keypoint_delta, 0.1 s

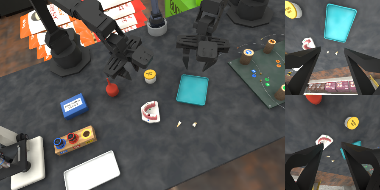R -98 499 420, 18 98 3, 56 -13 82, 38. L 110 502 425, -14 97 -18, 98 11 -16, 50. Camera 663, -11 83 55, 99 13 0

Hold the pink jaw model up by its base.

R508518489533495490510494512 L490524473481493475494493489
